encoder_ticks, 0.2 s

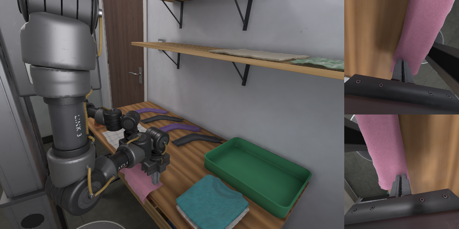R joints -9 6 -30 103 12 -92 -85, 308 -139 14, -1 0 -100, 97 24 -1, 4. L joints -3 5 -53 98 18 -92 -41, 269 40 14, 0 0 -100, -97 -24 0, 4. Torso joints 935. Base. Camera 57 -663 585, 47 78 -41, 87 -49 5
1944,2113,1707,3216,2180,998,1082,4,2011,2109,1446,3168,2255,997,1579,4,935,0,0,2048

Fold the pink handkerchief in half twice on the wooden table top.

1963,2099,1718,3193,2174,998,1074,7,2016,2097,1478,3152,2245,1001,1557,7,935,0,0,2048
